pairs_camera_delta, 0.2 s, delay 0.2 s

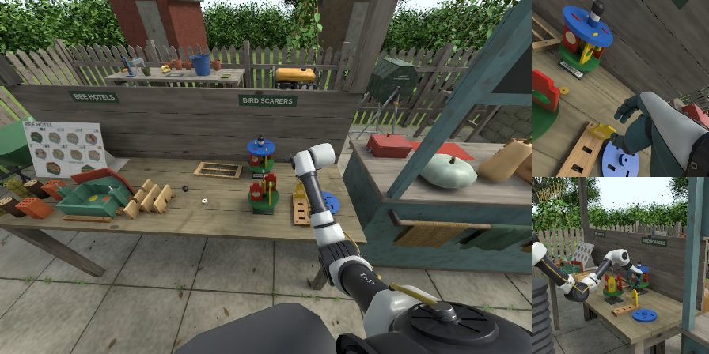R 167 3 782, 0 73 68, 3 -68 73, 24, tips 15 27 124, 24 66 125, 6 66 125, -10 40 66, -21 39 60. Base. Camera 689, 0 -73 -68

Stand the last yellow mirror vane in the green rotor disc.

position x=+1 y=+4 z=+6 rotation rx=-0.2 ry=+0.3 rz=+0.7 grip=+1 thumb thumb_x=+0 thumb_y=-1 thumb_z=+0 index index_x=+0 index_y=+0 index_z=+0 middle middle_x=+0 middle_y=+1 middle_z=+0 ring ring_x=+0 ring_y=+0 ring_z=+0 little little_x=+0 little_y=+0 little_z=+0
